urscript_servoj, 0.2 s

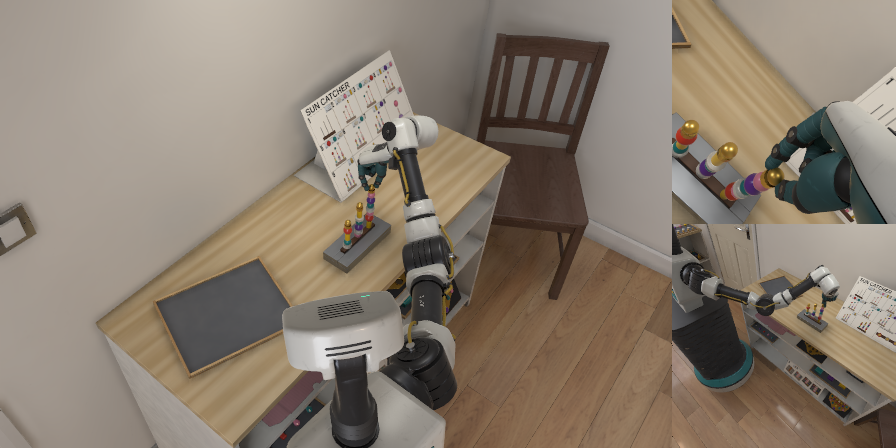R joints 65 53 58 58 -97 -39, 526 -607 993, 0 1 -100, 95 32 0, 0, tips 5 38 125, 25 55 126, 7 45 71, -10 40 64, -21 40 56. Torso joints 257. Base. Camera -227 303 2063, 48 -50 -72, -72 -70 0
servoj([1.1372, 0.9299, 1.0156, 1.0072, -1.6953, -0.6835])
rq_move(255)
set_thumb([0.005, 0.038, 0.125])
set_index([0.025, 0.055, 0.126])
set_middle([0.007, 0.045, 0.071])
set_ring([-0.010, 0.040, 0.064])
set_little([-0.021, 0.040, 0.056])
set_torso([0.257])
set_base([0.000, 0.000, 0.0000])

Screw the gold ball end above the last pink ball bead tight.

servoj([1.1378, 0.9300, 1.0137, 1.0063, -1.6949, -0.6849])
set_thumb([0.014, 0.043, 0.124])
set_index([0.022, 0.049, 0.123])
set_middle([0.007, 0.045, 0.070])
set_base([0.000, 0.000, -0.0003])
